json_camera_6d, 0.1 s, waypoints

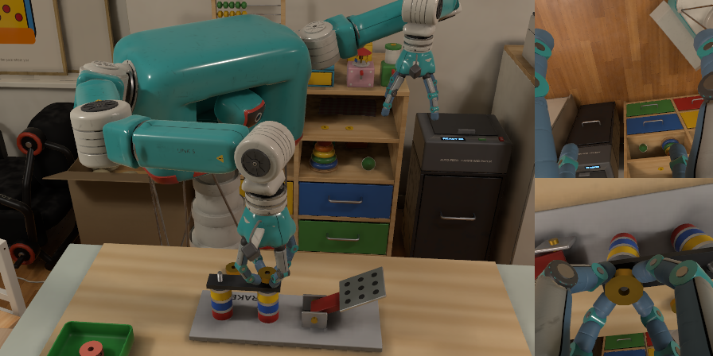R 0 149 898, 2 87 50, -51 -42 75, 22, tips 0 -18 122, 18 0 121, 0 18 122, -18 0 121. L 319 -164 1285, 1 87 50, -86 27 -44, 126, tips 0 73 123, 73 0 123, 0 -73 123, -73 0 123. Camera 684, -2 -87 -50
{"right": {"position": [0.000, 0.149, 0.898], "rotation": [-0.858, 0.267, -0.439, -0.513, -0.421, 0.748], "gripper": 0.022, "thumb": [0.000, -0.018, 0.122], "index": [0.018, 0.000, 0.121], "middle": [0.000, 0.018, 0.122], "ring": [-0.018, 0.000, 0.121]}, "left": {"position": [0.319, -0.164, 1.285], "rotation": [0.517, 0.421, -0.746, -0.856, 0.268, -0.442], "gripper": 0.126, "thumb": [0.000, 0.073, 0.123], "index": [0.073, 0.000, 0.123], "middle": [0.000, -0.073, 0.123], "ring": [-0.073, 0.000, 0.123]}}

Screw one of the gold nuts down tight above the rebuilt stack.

{"right": {"position": [0.000, 0.150, 0.898], "rotation": [-0.942, -0.154, 0.298, 0.335, -0.475, 0.814], "gripper": 0.008, "thumb": [0.000, -0.004, 0.114], "index": [0.001, 0.000, 0.112], "middle": [0.000, -0.004, 0.110], "ring": [-0.002, 0.000, 0.112]}, "left": {"position": [0.319, -0.164, 1.285], "rotation": [0.525, 0.419, -0.741, -0.851, 0.273, -0.449], "gripper": 0.126, "thumb": [0.000, 0.073, 0.123], "index": [0.073, 0.000, 0.123], "middle": [0.000, -0.073, 0.123], "ring": [-0.073, 0.000, 0.123]}}
